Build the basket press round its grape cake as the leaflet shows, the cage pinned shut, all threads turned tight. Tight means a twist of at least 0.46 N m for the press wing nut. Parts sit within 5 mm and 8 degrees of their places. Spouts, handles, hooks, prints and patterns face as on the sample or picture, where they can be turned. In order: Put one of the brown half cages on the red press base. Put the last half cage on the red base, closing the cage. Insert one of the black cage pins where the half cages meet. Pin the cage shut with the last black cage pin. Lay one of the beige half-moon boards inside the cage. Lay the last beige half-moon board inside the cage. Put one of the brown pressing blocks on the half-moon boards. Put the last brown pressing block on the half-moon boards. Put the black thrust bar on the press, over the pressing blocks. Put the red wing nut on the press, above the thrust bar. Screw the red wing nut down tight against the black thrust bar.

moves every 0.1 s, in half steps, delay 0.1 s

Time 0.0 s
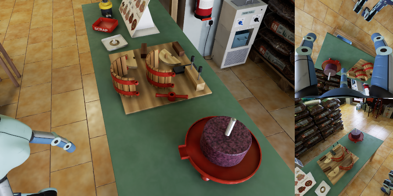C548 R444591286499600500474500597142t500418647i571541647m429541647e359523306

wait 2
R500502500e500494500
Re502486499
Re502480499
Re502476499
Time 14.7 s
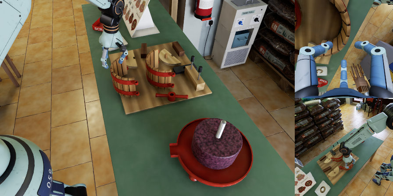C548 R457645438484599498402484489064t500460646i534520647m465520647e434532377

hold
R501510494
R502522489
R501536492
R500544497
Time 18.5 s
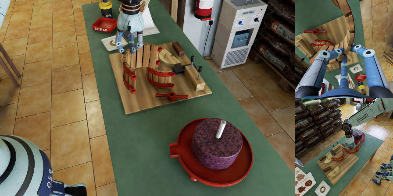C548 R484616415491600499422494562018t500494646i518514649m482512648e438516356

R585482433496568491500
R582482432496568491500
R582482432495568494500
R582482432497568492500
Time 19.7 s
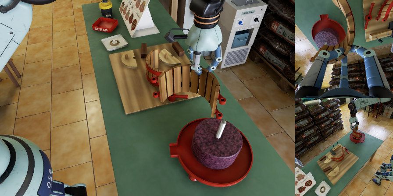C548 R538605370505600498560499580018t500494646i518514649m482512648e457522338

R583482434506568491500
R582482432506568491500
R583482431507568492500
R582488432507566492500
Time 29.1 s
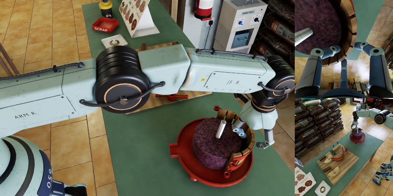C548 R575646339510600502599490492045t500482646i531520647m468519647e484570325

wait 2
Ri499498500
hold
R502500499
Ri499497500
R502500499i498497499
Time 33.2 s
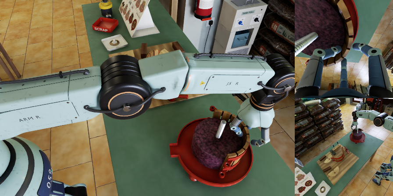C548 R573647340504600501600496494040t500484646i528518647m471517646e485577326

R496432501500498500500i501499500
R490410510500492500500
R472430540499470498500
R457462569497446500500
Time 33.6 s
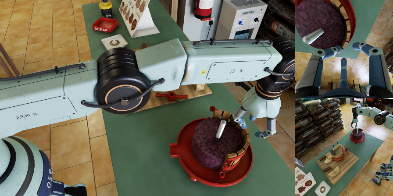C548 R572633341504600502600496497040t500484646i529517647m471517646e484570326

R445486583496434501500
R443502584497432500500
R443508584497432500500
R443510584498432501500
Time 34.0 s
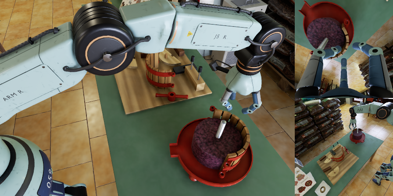C548 R562629357503600501591496541040t500484646i530517647m471517646e477550334

R443512584498434501500
R443514584497432500500
R442514583497432500500
R443516582498434501500
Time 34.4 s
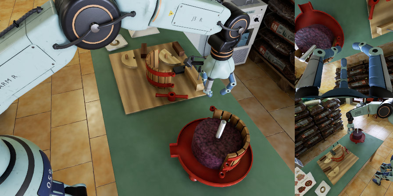C548 R549632376503600501559498581040t500484646i530517647m471517646e470543343

R443516584498434501500
R443516584498432501500
R442514583500432500500
R442514583500432500500
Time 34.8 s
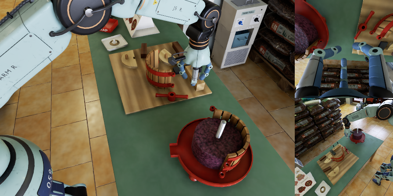C548 R537635394502600501512499599040t500484646i530517647m471517646e465542352

R443514584498434501500
R443516584498434501500
R443516584500432500500
R445514583500434500500
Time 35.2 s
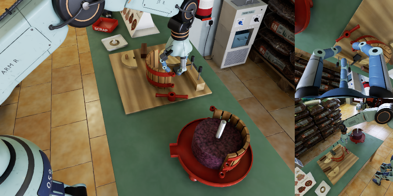C548 R524638412501600500462500592040t500484646i530517647m471517646e460544362

R443514584500432500500
R443514584500432500500
R443516582498434501500
R443516582500434500500
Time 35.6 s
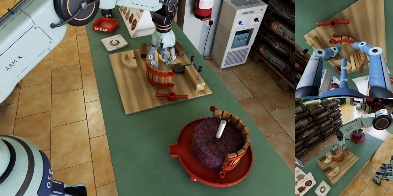C548 R512641431501600500421500562040t500484646i530517647m471517646e455549372

R445514580500436500500
R450512574500442500500
R463510555501456502500
R478506534501472502500
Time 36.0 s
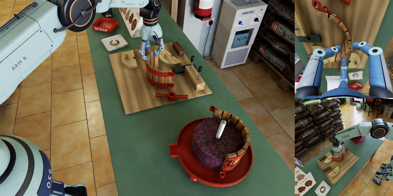C548 R500644448500600500402500519040t500484646i530517647m471517646e449559382

R491502514500488500500
hold
hold
hold
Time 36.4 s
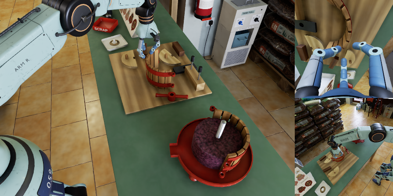C548 R497645453500600500400500506040t500484646i530517647m471517646e447563384

hold
R500514497t500479500i503502500m497502500
R498528494t500476500i505503500m495503500
R498542494t500480500m495503500
R499546496503498500500
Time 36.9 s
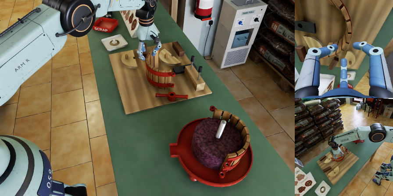C548 R497648452500600500400500506054t500468647i532518647m469518647e448563384

R500544497
R500532500500500500500
R500518500
hold
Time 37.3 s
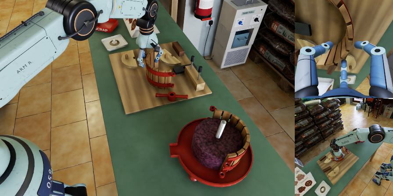C548 R497657451500600500400500505063t500460646i534520647m466520647e449567384

hold
hold
Rt500510500i492495500m508495500
Rt500512504i489494501m511493501
Rt500523497i488494501m511493501
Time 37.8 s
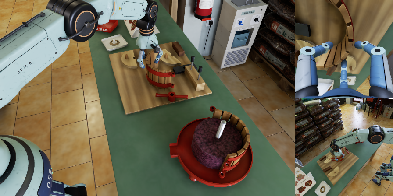C548 R497658451500600500400500506055t500465647i531518647m469518647e449567384

Rt500525494i488493500m512493500
Rt500527489i491495499m510494499
Rt500523490i490494498m514492497
Rt500521490i488492496m514492496
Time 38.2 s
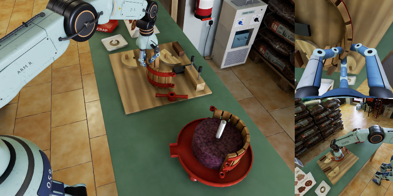C548 R497658451500600500400500506023t500489643i520512648m479512648e449567384

Rt500520491i486489495m514489495
Rt500521490i486485493m514484492
Rt500522487i486481490m513480490
Ri487478490m511476490
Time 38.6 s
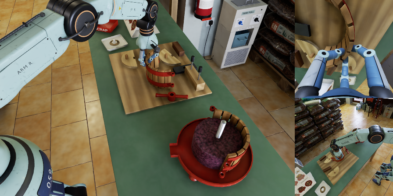C548 R497657451500600500400500506019t500495644i519515649m483516649e449567384

Ri489476490
R498500501
R500486500
R501462502
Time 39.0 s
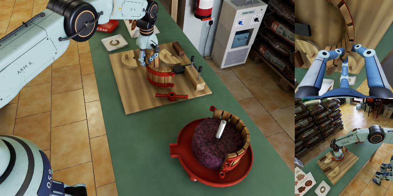C548 R497657451500600500400499506019t500494645i519514649m482515649e449567384

R501424502
R501396494
R509388468500502500500
R518400437500506500500
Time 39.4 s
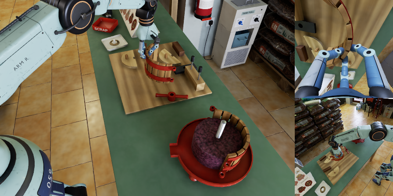C548 R497643451500600501400500506019t500493646i520513649m483514649e448559383

R527428408500508500500
R534450391499510498500
R537468381497510500500
R535478379498510501500
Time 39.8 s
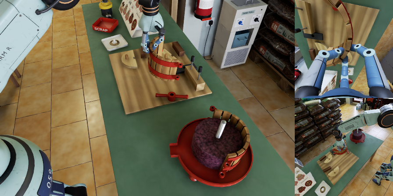C548 R502627433500600501401500511019t500493646i520513649m483514649e448537370

R537484378498510501500
R539484377497510500500
R537486375497510500500
R535486379498512501500
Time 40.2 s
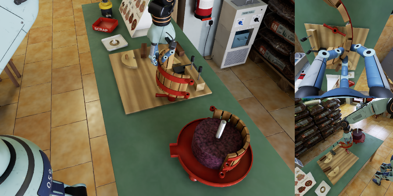C548 R510623406499600501402499519019t500493646i520513649m483514649e450525355

R535486379500512500500
R539486377499510498500
R537488378497510500500
R537490378497510500500
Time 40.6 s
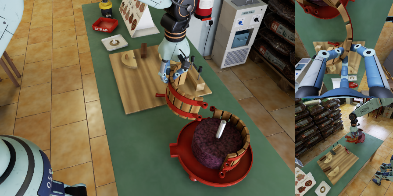C548 R518620380499600501404499527019t500493646i520513649m483514649e451518341

R535494382497510500500
R532502392497510500500
R523510426
R514516458497504500500
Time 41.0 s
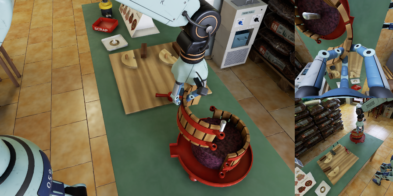C548 R525620354499600501406499534019t500493646i520513649m483514649e453516331

R504512485
R500504497
hold
hold
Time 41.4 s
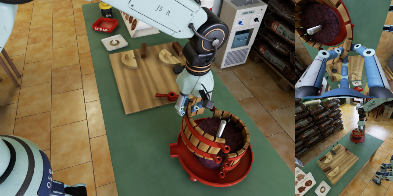C548 R527622349499600500407499536019t500493646i520513649m483514649e455516329

hold
R498502501497500492500
R497508500494500485500
R497524500495500486500
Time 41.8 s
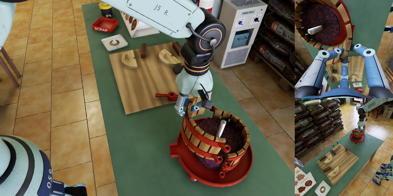C548 R527623349503600499407503536019t500493646i520513649m483514649e454516329

R497542500497500490500
R500562500
R500572500499500498500
R500572500
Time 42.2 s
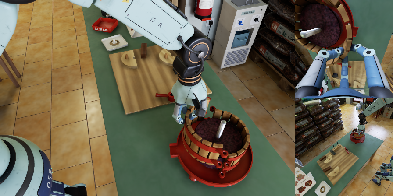C548 R527634349508600497407509535019t500493646i520513649m483514649e455517330

R498564501
R498546501
R500528500
R500512500
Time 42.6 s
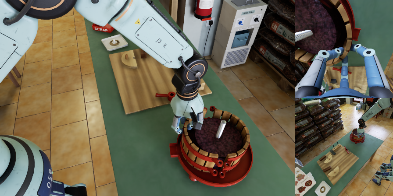C548 R527646349508600496407509535019t500493646i520513649m483514649e461524332

hold
hold
Rt500491500i512507500m488507500
Rt500487499i511506499m489506499
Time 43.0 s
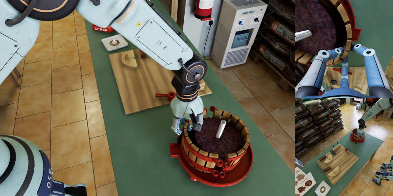C548 R527647349509600496407509535019t500493646i520513649m483514649e461525333

Rt500488498
R500502500t500492500i508505500m491505500
Rt500501502i502501500m497500500
Rt500504502i499499499m499498499
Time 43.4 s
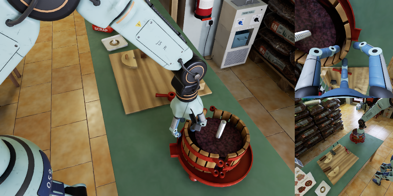C548 R527648349509600496407509535045t500480645i531519648m471520648e461525333

hold
hold
Rm500499500
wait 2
R506498501
R510498503
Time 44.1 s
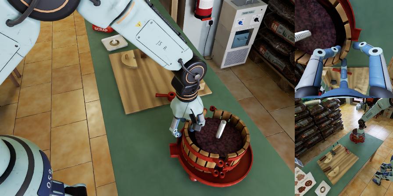C548 R527648349509600496407509535040t500484646i529518647m471517647e461525333

R517498503500502500500
R521498502
R521500502500502500500i500499500
R516500501500502500500i500498499m500499499
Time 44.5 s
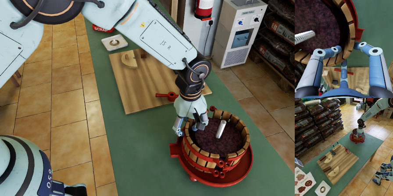C548 R530647349508600496407509536040t500484646i529518647m471518647e463526333

Ri500496499
R503500500i499495499
Ri499495499
Ri498496499
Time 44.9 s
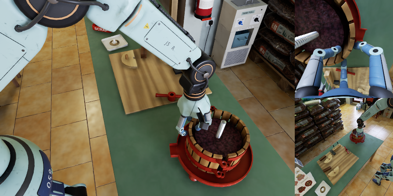C548 R532647349508600496408509537040t500484646i530516646m471517646e464528333

Ri497498500
Ri497500501
Ri497503501
R506500501i498504501
R508500501500498500500i500504500
